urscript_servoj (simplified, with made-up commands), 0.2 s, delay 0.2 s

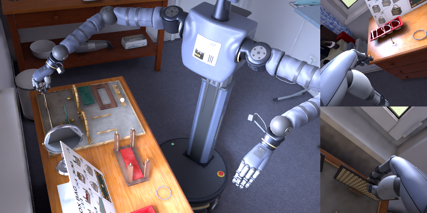R joints 67 69 -84 68 62 -42 44, 587 -595 120, 0 0 -100, 86 -51 0, 0, tips 15 38 124, 23 53 126, 7 53 125, -10 40 59, -21 40 54. L joints 46 94 -56 117 76 -44 20, 461 419 223, 0 0 -100, -99 17 0, 96, tips 15 12 123, 21 -106 124, 4 -106 125, -13 -107 122, -28 -104 102. Torso joints 759. Base. Camera 1311 552 1202, -63 -40 -67, -60 79 9
right: servoj([1.1712, 1.2106, -1.4698, 1.1895, 1.0879, -0.7392, 0.7659])
right: rq_move(255)
right: set_thumb([0.015, 0.038, 0.124])
right: set_index([0.023, 0.053, 0.126])
right: set_middle([0.007, 0.053, 0.125])
right: set_ring([-0.010, 0.040, 0.059])
right: set_little([-0.021, 0.040, 0.054])
left: servoj([0.8102, 1.6447, -0.9840, 2.0378, 1.3287, -0.7708, 0.3438])
left: rq_move(0)
left: set_thumb([0.015, 0.012, 0.123])
left: set_index([0.021, -0.106, 0.124])
left: set_middle([0.004, -0.106, 0.125])
left: set_ring([-0.013, -0.107, 0.122])
left: set_little([-0.028, -0.104, 0.102])
set_torso([0.759])
set_base([0.000, 0.000, 0.0000])

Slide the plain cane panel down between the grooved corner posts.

right: servoj([1.2771, 1.2991, -1.3972, 1.3663, 1.0816, -0.9415, 0.7645])
right: set_thumb([0.016, 0.046, 0.122])
right: set_index([0.022, 0.049, 0.124])
right: set_middle([0.006, 0.049, 0.123])
right: set_ring([-0.010, 0.041, 0.058])
right: set_little([-0.021, 0.041, 0.052])
set_base([0.000, 0.000, 0.0001])
